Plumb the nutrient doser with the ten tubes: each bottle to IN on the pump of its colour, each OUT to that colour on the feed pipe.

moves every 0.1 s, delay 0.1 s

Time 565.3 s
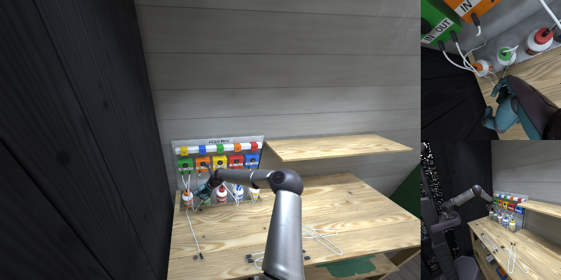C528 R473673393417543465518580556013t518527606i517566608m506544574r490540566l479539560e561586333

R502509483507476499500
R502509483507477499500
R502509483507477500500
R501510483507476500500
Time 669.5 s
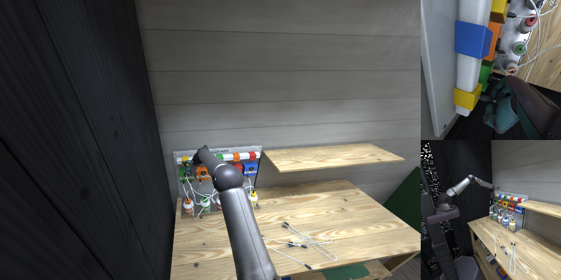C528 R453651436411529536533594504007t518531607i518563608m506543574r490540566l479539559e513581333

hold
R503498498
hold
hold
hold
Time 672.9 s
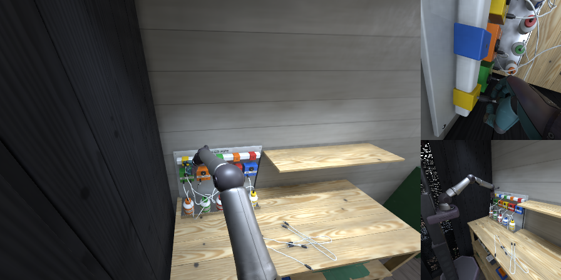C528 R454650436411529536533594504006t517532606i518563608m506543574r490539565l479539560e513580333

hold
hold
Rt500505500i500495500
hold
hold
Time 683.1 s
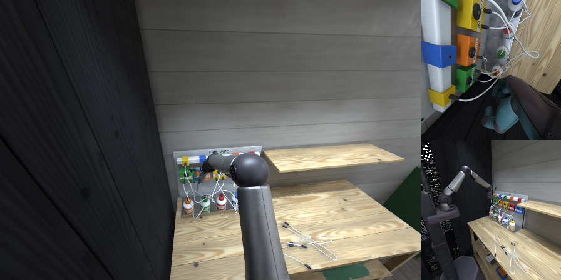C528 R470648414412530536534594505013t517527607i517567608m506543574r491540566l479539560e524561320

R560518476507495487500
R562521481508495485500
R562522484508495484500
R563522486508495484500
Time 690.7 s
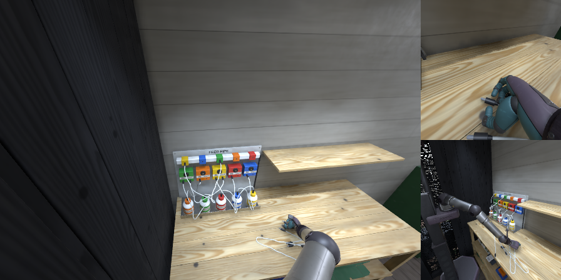C528 R633751400463585538572500570013t517527606i517567608m506543574r491540566l479539560e597643313

R499500499
Rt500505500i501495500
hold
hold
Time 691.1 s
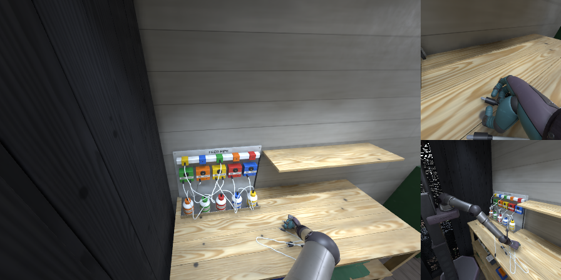C528 R633751400463585538572500569010t518529606i518565608m506543574r491540566l479539560e597644313

Ri500495500
Rt500501500i500495500
Rt500501500i500495500
Rt500503500i501495500
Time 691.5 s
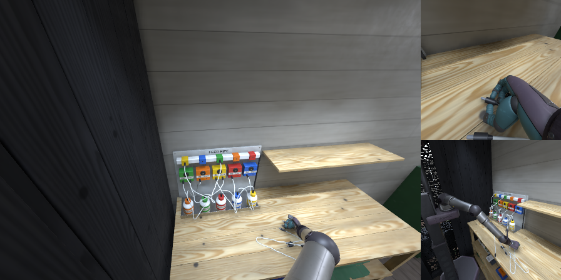C528 R633751400463585538572500569004t518532606i518560608m506543574r491540566l479539560e597644313

Rt500501500i500499500
Rt501508496i502492495m500501499r500500499l500500499
Rt502516491i503484490m500500497r500500497l501500497
R499498499t503522486i505479485
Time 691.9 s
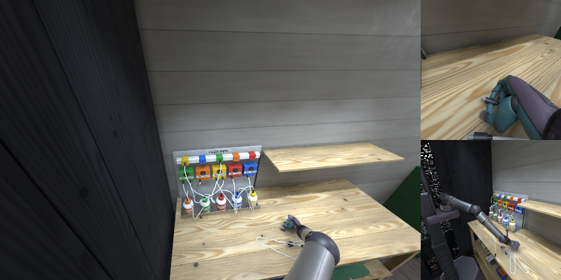C528 R633751400463585538572500569002t518534606i519558608m506543573r491540566l479539559e597644313

R499492499t503521488i504480487m500500497r499500497
R500484499m500500497r499500497l501500498
R500472499m500500497l500500498
R500464499t503521487m500500497r500500497l500500498
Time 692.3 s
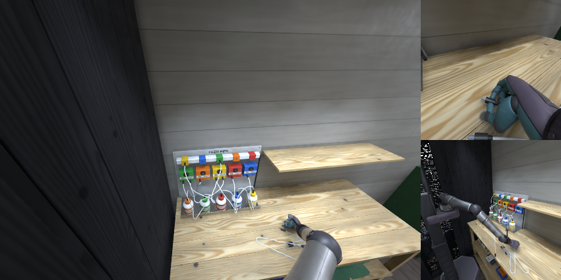C528 R633747400463585538572500569000t518535606i519557608m506543569r490540561l479539556e599639313

R499470498m500500497r500501497l500500498
hold
Rm500500497r500501497l500501498
R499497499
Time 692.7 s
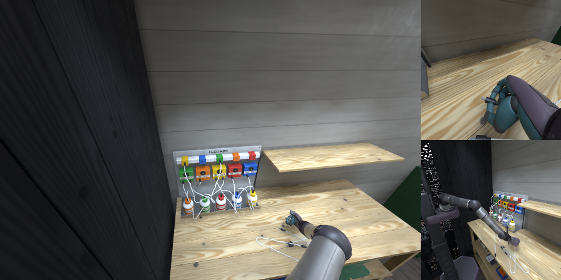C528 R633740400463585538572500569000t518535606i518557608m506543566r490541559l479539554e601631312

hold
Rm500501498r500501498l500501498
R502487499
R506465498499500501500e502469500
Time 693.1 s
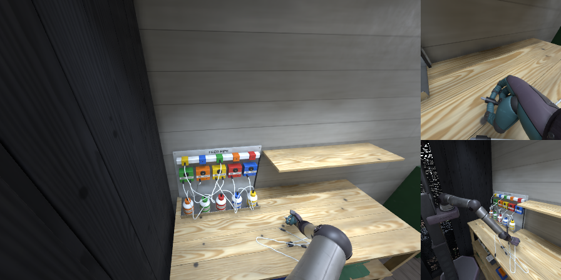C528 R633740400463585538572500569000t518535606i518557608m506544564r490542557l478541552e601631312

R510445498499501502500
R512434497498502502500
R512431496498503502500
R512430497498504502500
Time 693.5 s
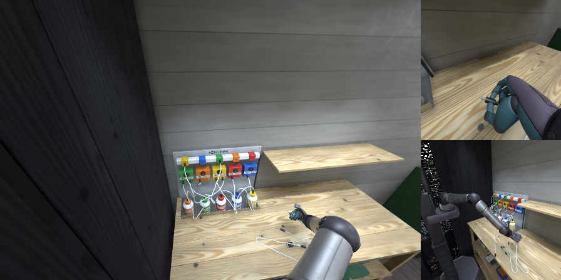C528 R636724400462584538573502568001t518535606i518557608m506544563r490542556l478541551e601619312

R513430497498505502500e481445506
R514430497498505503500e478450505
R514430496497505503500e476454505
R514430496497505503500
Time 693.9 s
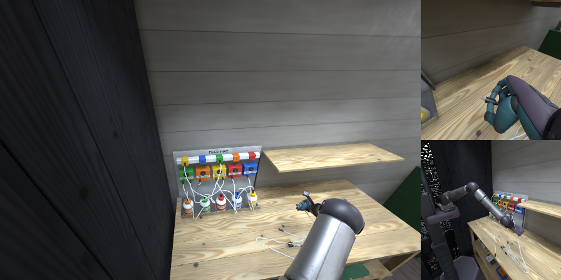C528 R641700399462584538577506564001t518535606i518557608m506544563r490542556l478541551e595599314

R514431496501504503500
R515432495508504504500
R515436494515504505500e507473473
R514441493519504506500e515478464
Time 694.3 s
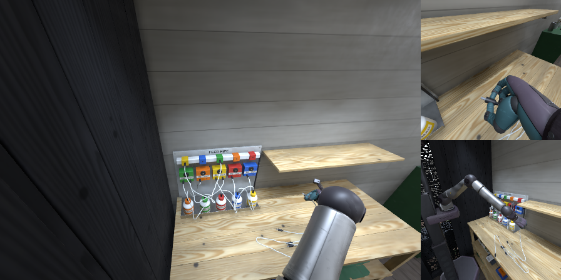C528 R646677398461581543580507560001t518535606i518557608m506544563r490542556l478541551e589585313

R513446494522504506500
R511451494523503506500
R510455495524502506500
R510459495524502506500
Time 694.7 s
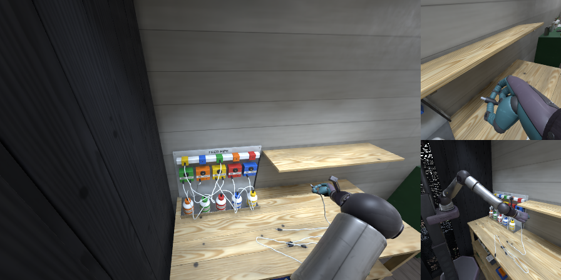C528 R651659397458565563582498557001t518535606i518557608m506544563r490542556l478541551e594579302

R509461495524502506500
R508462495524502506500
R505461494524501506500
R501458493524501507500
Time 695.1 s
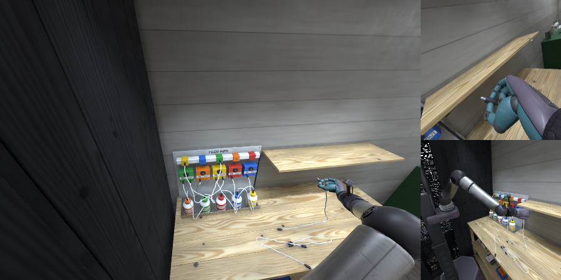C528 R654645397456543579584488554001t518535606i518557608m506544563r490542556l478541551e600579292

R493455491521501507500e507495476
R481452489516501507500
R467454487510501506500
R451463485504501506500
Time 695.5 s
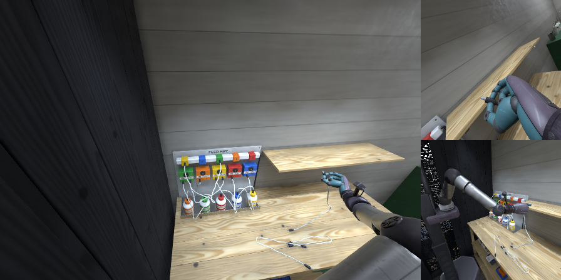C528 R651630395454521587586483549001t518535606i518557608m506544563r490542556l478541551e602578285

R440476483500500506500
R434488483499500506500
R432495482498500505500
R431499483498500505500
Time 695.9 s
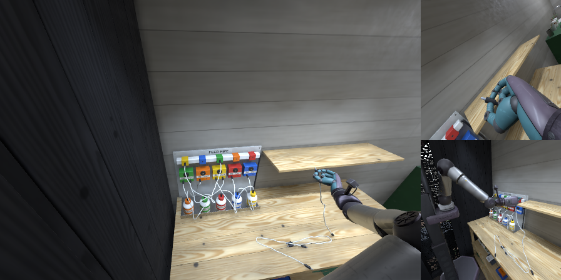C528 R632622390454516587587489548001t518535606i518557608m506544563r490542556l478541551e593564278

R430500483498500505500
R430501483498500506500
R430501483498500506500
R431501483498500506500
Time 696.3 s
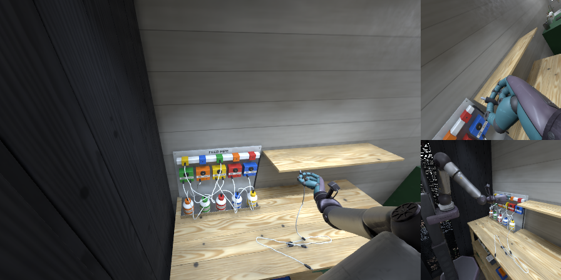C528 R609622384454515587588496547001t518535606i518557608m506544563r490542556l478541551e582553275

R431501483499500505500
R431501483499500505500
R431501483499500505500
R431501483499500506500
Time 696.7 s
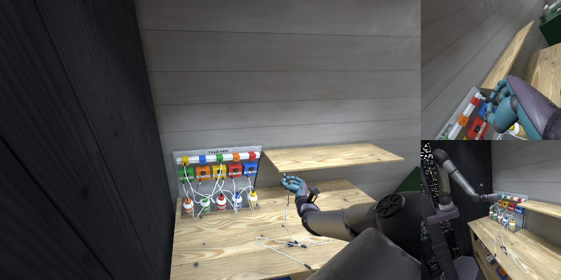C528 R586622379453514587588502547001t518535606i518557608m506544563r490542556l478541551e571546274

R431501483498500506500
R431501483498500506500e468488496
R432501483499500505500
R432501482499500506500
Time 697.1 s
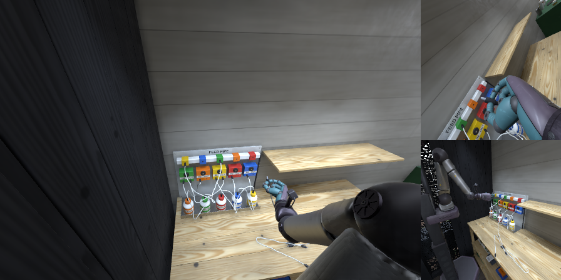C528 R563622374453512587588509546001t518535606i518557608m506544563r490542556l478541551e559541273

R432501483499500506500
R432501483499500506500
R432501483499500506500
R432501483499500506500
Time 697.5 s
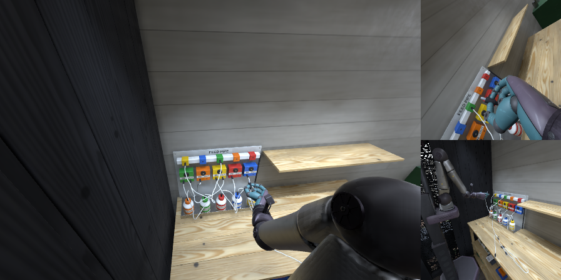C528 R540623368452510587587515546001t518535606i518557608m506544563r490542556l478541551e550538273

R433501483499500506500
R433502484499500506500
R445502486
R466502491499501503500
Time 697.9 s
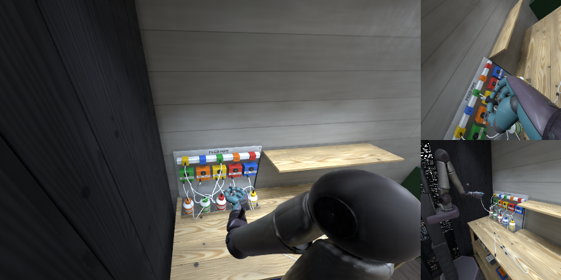C528 R517623363452507587586522546001t518535606i518557608m506544563r490542556l478541551e544538276

hold
hold
R501499499
R501499499500499500500
